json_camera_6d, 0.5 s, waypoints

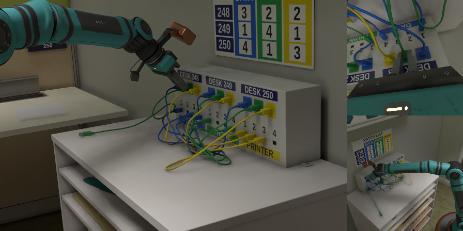R 27 -91 1605, 63 63 46, -46 -17 87, 14. Camera 436, -6 -97 -24
{"arm": {"position": [0.027, -0.091, 1.605], "rotation": [-0.630, 0.755, -0.182, -0.460, -0.174, 0.871], "gripper": 0.014}}

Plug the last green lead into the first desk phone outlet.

{"arm": {"position": [0.033, -0.091, 1.607], "rotation": [-0.625, 0.759, -0.180, -0.467, -0.180, 0.866], "gripper": 0.000}}
